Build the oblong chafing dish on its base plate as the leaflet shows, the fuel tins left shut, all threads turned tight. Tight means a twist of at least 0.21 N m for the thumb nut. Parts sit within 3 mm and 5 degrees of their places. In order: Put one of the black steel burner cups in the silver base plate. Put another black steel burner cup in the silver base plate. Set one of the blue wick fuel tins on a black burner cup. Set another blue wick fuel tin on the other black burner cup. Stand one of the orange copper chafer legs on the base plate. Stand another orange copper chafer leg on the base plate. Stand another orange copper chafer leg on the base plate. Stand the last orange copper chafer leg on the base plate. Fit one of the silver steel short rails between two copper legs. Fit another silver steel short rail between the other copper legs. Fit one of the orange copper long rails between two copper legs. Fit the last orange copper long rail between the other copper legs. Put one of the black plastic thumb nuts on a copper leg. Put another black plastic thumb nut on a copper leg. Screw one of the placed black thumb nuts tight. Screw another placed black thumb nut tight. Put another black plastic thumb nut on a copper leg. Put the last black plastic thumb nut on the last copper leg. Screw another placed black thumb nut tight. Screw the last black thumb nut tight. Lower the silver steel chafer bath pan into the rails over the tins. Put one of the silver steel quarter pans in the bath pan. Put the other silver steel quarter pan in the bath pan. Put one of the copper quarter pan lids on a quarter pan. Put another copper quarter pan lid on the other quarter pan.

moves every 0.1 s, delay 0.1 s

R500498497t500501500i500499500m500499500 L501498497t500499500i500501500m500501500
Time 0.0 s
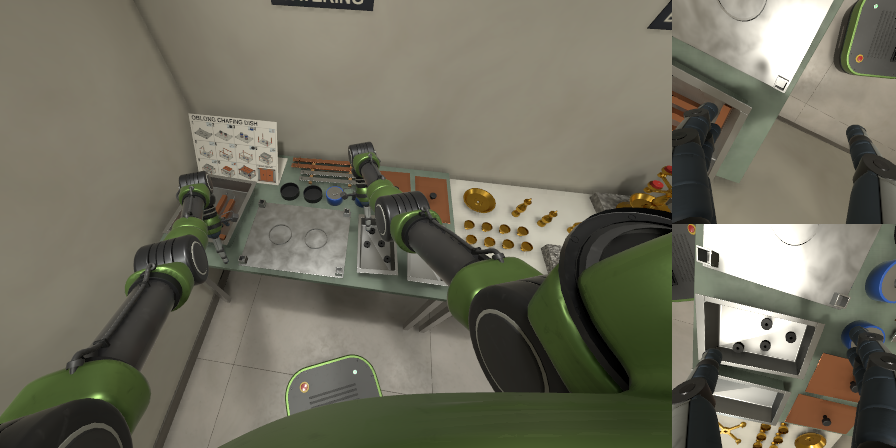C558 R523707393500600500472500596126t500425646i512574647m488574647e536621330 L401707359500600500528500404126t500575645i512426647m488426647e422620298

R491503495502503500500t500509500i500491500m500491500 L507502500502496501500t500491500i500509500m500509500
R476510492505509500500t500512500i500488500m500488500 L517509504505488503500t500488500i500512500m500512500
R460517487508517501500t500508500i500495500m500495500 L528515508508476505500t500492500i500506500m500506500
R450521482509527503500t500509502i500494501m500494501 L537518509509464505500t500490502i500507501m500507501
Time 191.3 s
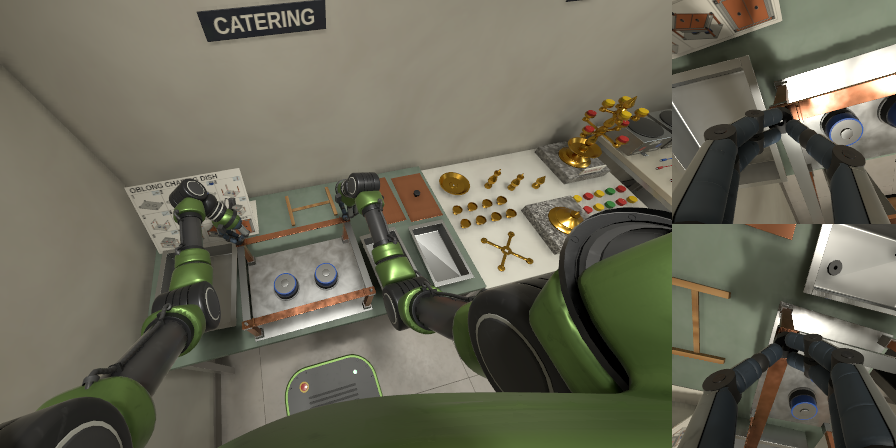C558 R508702389500600500563500422004t500489646i512511647m488509647e543650292 L413702360499600500600501491004t500510645i512489648m488489648e426638281

R499497497500450500500m500501500 L500496500500450500500t500501500i500499500
R499498497500433501500t500498501i500499500 L500496499500434500500i500502499m500499500
R500497497500426501500t500502499 L501497499501427500500m500502499
R500497498500423502500t500503499 L501498499501424499500m500503498
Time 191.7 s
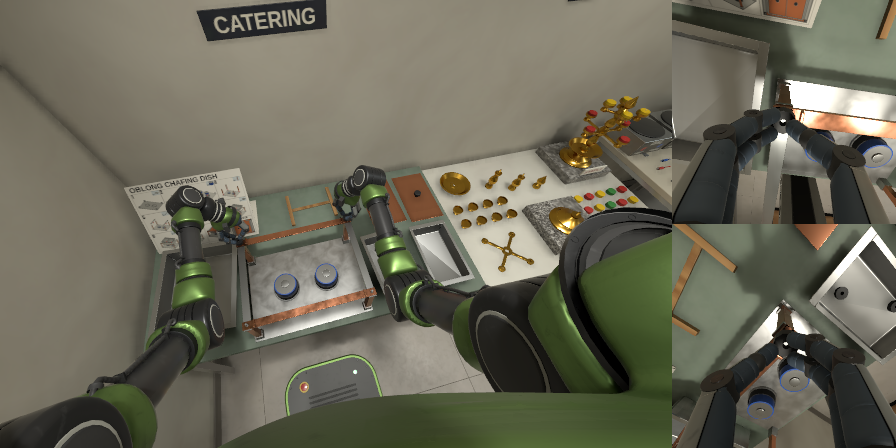C558 R508702388502600500599498485007t500486647i512511647m488510647e543647299 L413701360499600499580502560005t500511646i512489647m488487648e430645271

R500498499500423502500 L501499500502423499500m500503498
R500498499500423502500t500502499 L500499501502423499500
R499500498499430502500 L501500501502431500500
R499504498499451502500 L501505501502452500500
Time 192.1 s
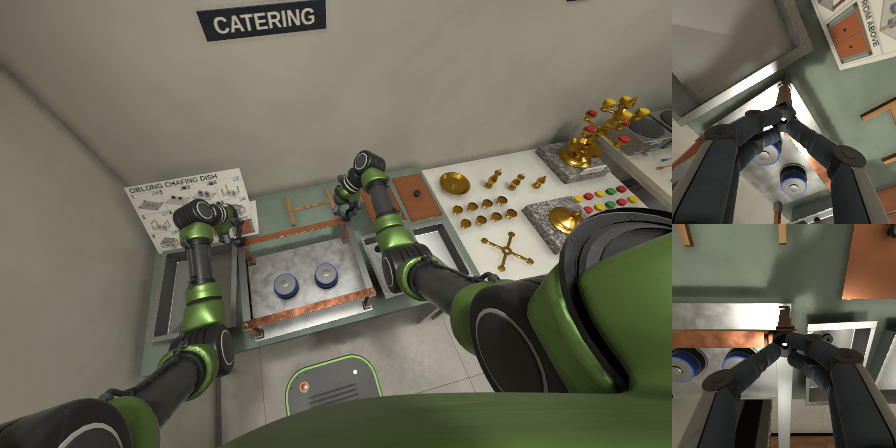C558 R508702388501600501578499562004t500489646i512510647m488510647e541639312 L413701360500600499510501599004t500511646i512489647m488490647e436650261

R499507497499480501500 L501509501502481500500
R500507498500517500500 L501508499501517500500
R500507499500546500500 L502506498500546500500
R500507500500565500500 L502506498500565500500
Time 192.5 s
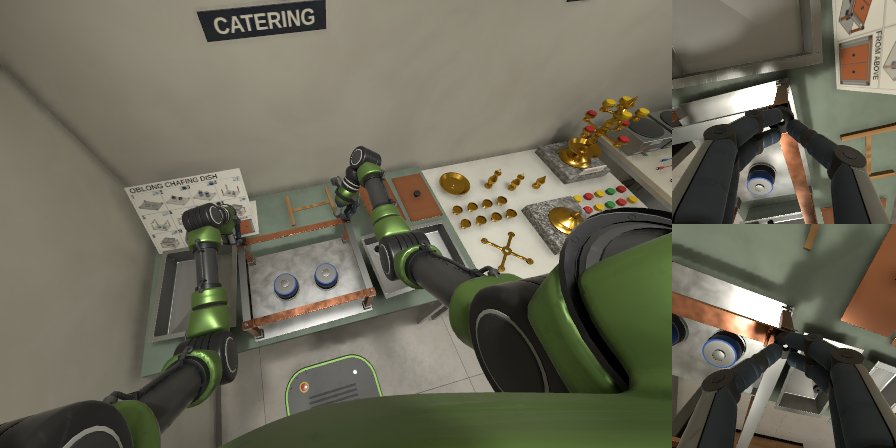C558 R507702389500600501588499548004t500489645i512510647m488510647e540639314 L413703361499600499527501596004t500512646i512491646m488491646e436650262

R500507500499574500500 L502506499500573499500
R500506500499578501500 L502505500500577499500m500498501
R500506499500579501500 L502505499500578498500
R500506499500579501500t500499501 L502505498500579498500t500498499
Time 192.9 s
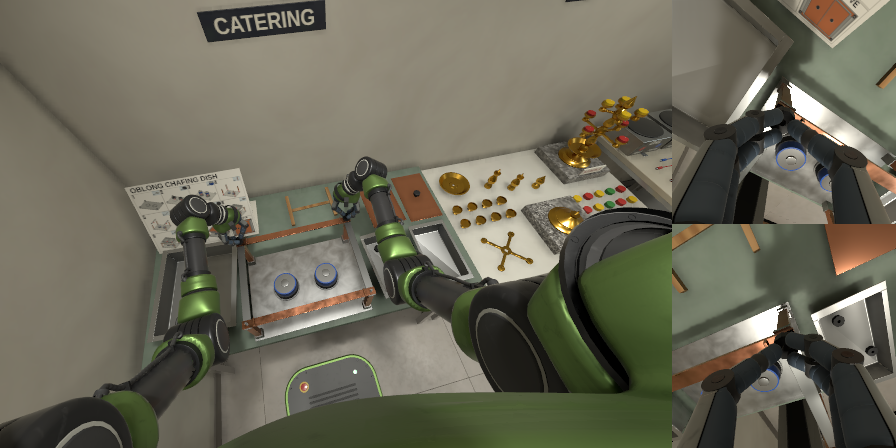C558 R508702390502600500597498477004t500489645i512510647m488510647e543646302 L413703361498600500584502554004t500512646i512491646m488491646e430645272

R499505499501574502500 L501504498500574497500m500497501
R499501500502553502500 L501498498499553497500m500497502
R498497500502524501500 L502494498499524497500
R499496499501486501500t500498501 L502493500500486498500m500496502
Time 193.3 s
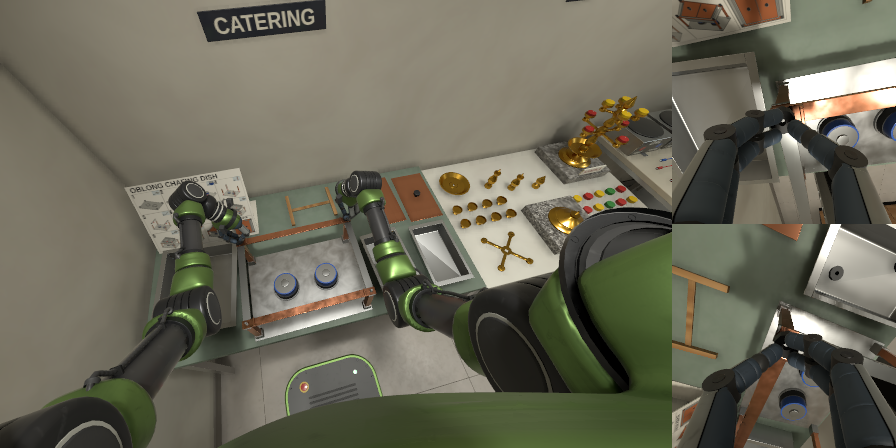C558 R508702389501600499565499424003t500490645i512510647m488510647e543650293 L413702360499600500600501494004t500512645i512490646m488490647e427639281

R499497498500456500500m500499500 L501494500500456499500t500498500i500499501
R499497497500436501500 L501496499500436500500t500500501i500501500m500500499
R500497497501427501500t500500499 L501497498500428500500m500502499
R499497498501423502500t500501500 L501498499501425499500t500501500i500501499
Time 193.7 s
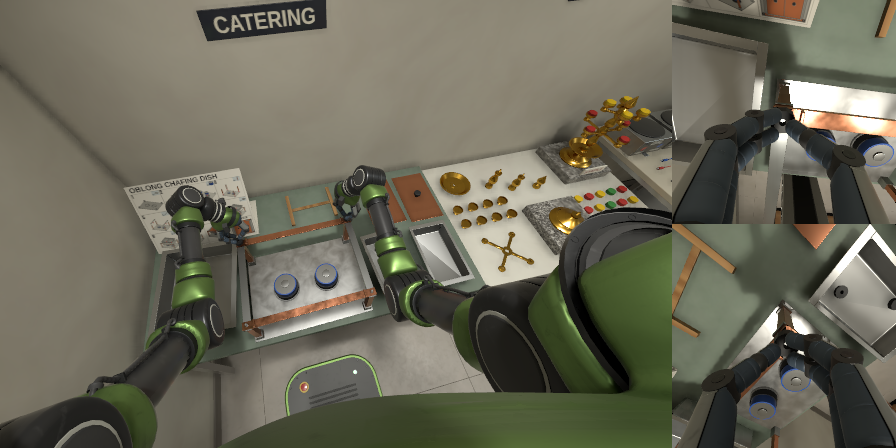C558 R508702388502600500598498482004t500488645i512510647m488510647e543647298 L413701360499600499581502559004t500511646i512490647m488489647e430645271

R500498499500423502500 L501499500501424499500
R499498499500423502500 L500499501502423500500
R500499498499428502500m500501500 L500500502502429500500
R499503497499449501500 L500505501503450500500
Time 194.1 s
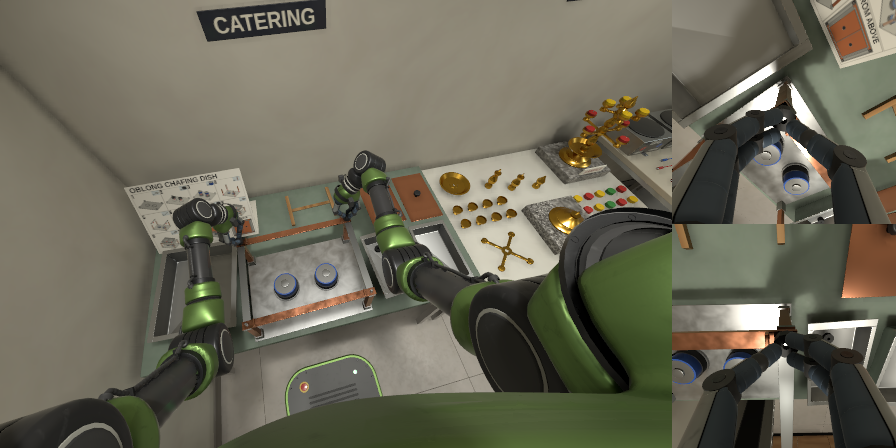C558 R508702388501600501584499554004t500489646i512510647m488510647e541639312 L413701360500600498520502598004t500511645i512490646m488490647e436650261

R499506497499477501500 L501509500502478500500
R500507498499514500500 L501508499501514500500
R500506499500543500500t500499500 L502506498500543500500
R501506500500564500500t500498500 L502505498500563500500i500499501m500499501
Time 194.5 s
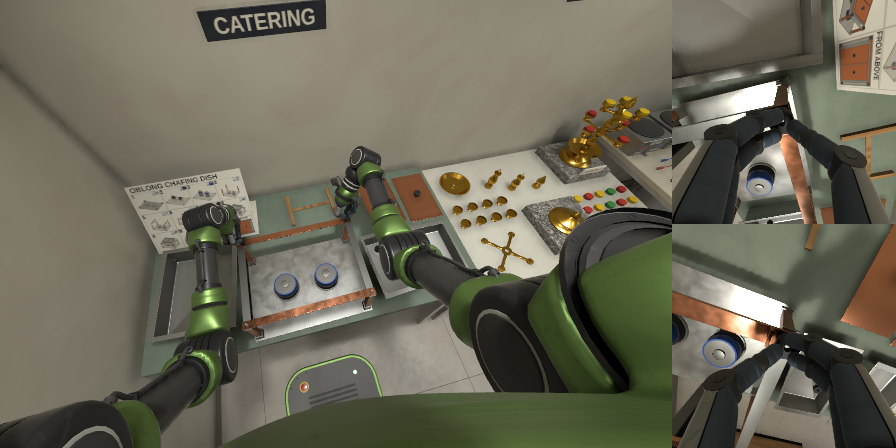C558 R508702388500600501582499557002t500490645i512510647m488510647e540638314 L413703361500600499517501598003t500512645i512491646m488492645e436650261

R500506500500573500500 L502505499500572499500
R500506500500577501500i500501500 L502505499500577499500m500497502
R500506500500579501500t500498501 L502505499500578498500t500498500i500498502m500496502
R500506499500579501500 L502505498500579498500
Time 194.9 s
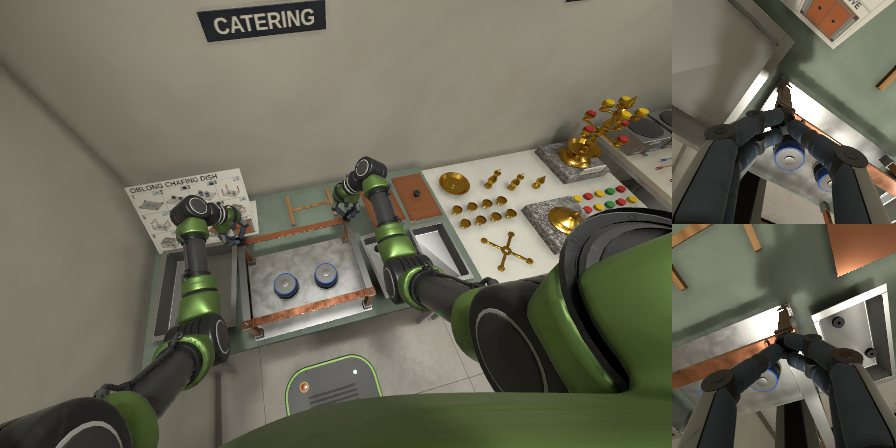C558 R508702389502600500598498479003t500490644i512509646m488510646e543646302 L413703361498600499583502556003t500512645i512491646m488492646e430645271

R500505499501575501500t500497502m500500501 L502505498500575498500i500497502
R499505500502555502500t500499500i500499500m500499500 L502504498500555497500m500495502
Rt500503499i500497499m500497499
R499505500501514501500t500505498i500495498m500496498 L502504498499514498500
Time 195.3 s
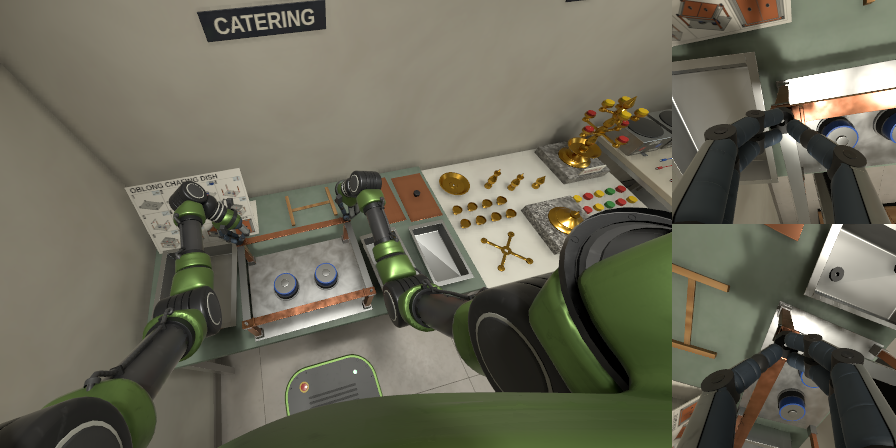C558 R508702390500600500565500424002t500489644i512509646m488509646e543650293 L413703361499600501600501494003t500511646i512491646m488491646e426639281

Rm500496499 Li500497502m500495503
Rt500504498i500496499m500496499
Ri500498500 Lm500494503
Rt500501500m500499500 L501505499
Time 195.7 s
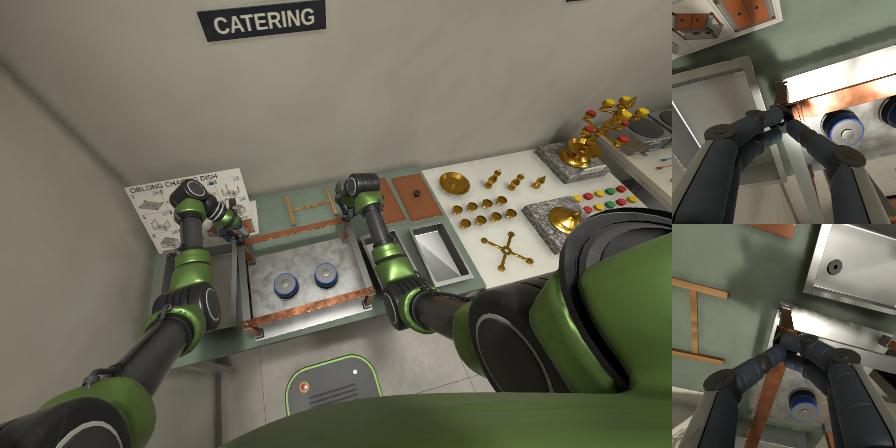C558 R508703389500600500561500421000t500494642i512504644m488505644e542650293 L413702361499600500599501490003t500511646i512490646m488491646e426638282

Rt500500501i500501501
Rm500501501
Rt500499501i500502501 Li500497502m500493503
R500501499t500497501i500503501m500502501 L501502499
R500497499 L500497499t500499499
R500495499500490500500t500496502i500504502m500503502 L500495499500490499500
R500495499500471500500 L500495500500471499500t500501500m500493502
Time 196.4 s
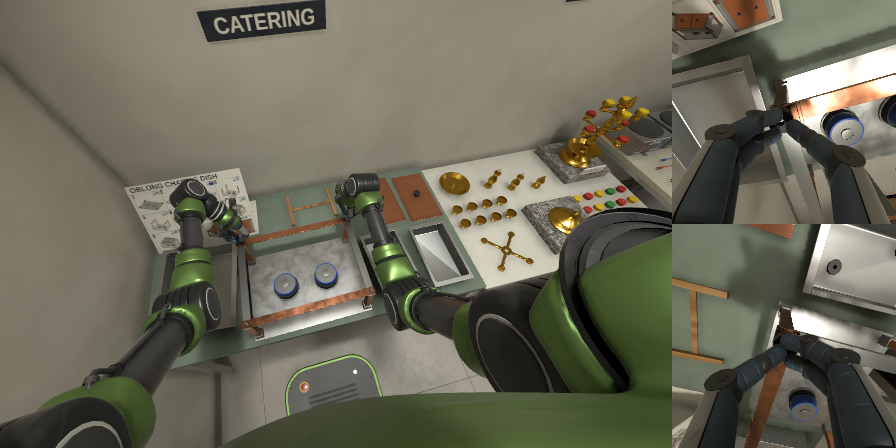C558 R508702389501600499563499422000t500492644i512507645m488507645e543650292 L413702360499600500600501492005t500510645i512488648m488488648e426638281

R500495498500454501500m500501501 L500496499500454499500i500500499
R500496497501443501500t500498501i500502501m500502501 L501497499501443499500i500502499m500499500
R500497497501439501500t500498501 L501497498501439499500m500504498
R500498498501437501500 L501498499501437500500i500501499m500506498
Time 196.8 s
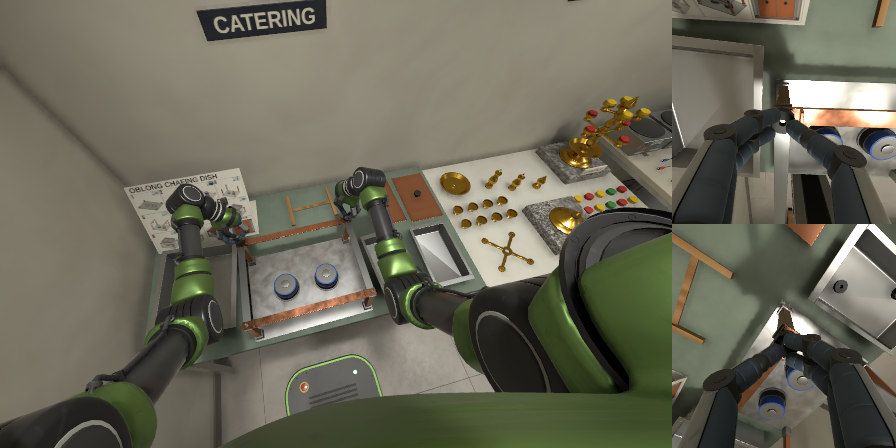C558 R508702388501600499592499460002t500490645i512509647m488509647e544648297 L413701360499600499592501539007t500511645i512489647m488484649e430644271

R500499499500436501500m500501500 L501499500501437500500
R500499500500436501500 L500500501501437500500
R499499499499436501500 L500500501501437500500
R500499498499437501500 L500499500501437500500
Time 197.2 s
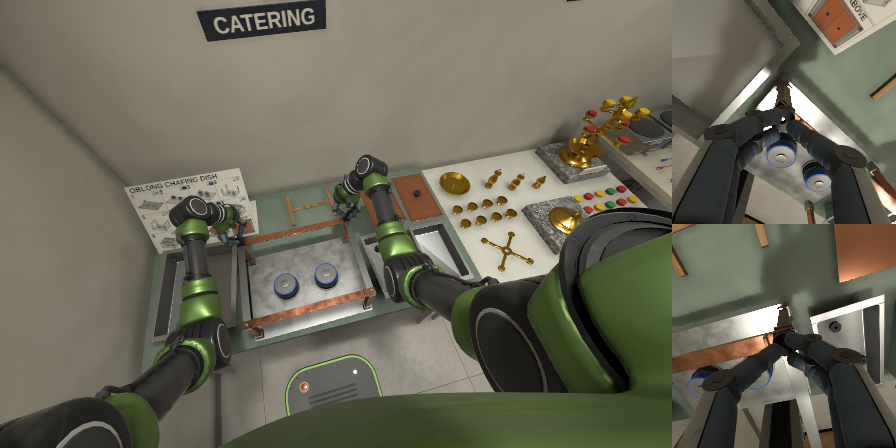C558 R508702388501600501593499538004t500489646i512510647m488510647e542641309 L413701360500600498537502593004t500511645i512490646m488490647e435649262

R500501497499447501500 L500501500502448500500
R500506497499466501500 L501507500502466500500
R500508498499495501500 L501509500502495500500
R500507499500527500500 L501508499500526500500
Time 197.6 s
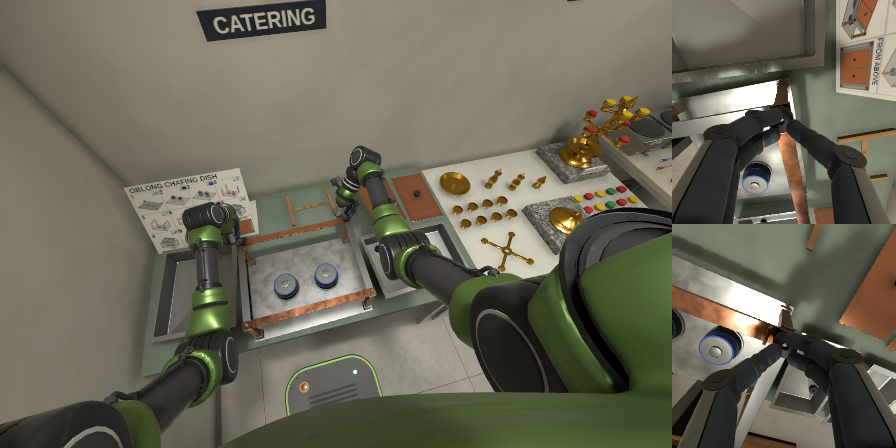C558 R508702388500600500568500574003t500490645i512510647m488510647e539636317 L413702361500600500494500600004t500511645i512490646m488490646e437651260

R500507499500550500500 L502506498500549500500
R500507500499564500500 L502506499500562500500
R499507500499569500500 L502505500500568499500t500499500i500500501m500497501
R499507500499571500500t500498501i500501500 L502505500500570499500
